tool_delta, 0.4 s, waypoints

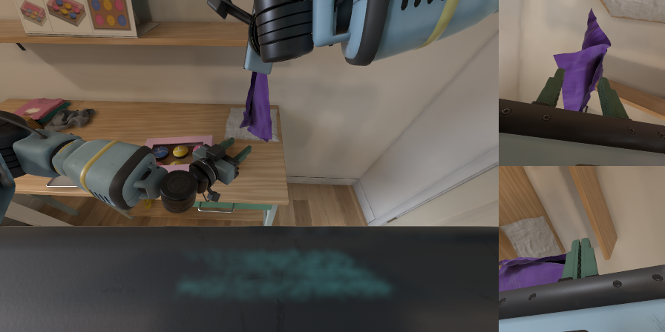R 7 127 458, -18 34 92, 20 -91 37, 2. L -30 340 338, 55 18 82, -83 0 56, 50. Base. Head 0 52. Camera 574, 0 79 61, 100 0 0

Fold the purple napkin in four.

R502501502500500500503 L498488503491499498500 E500500
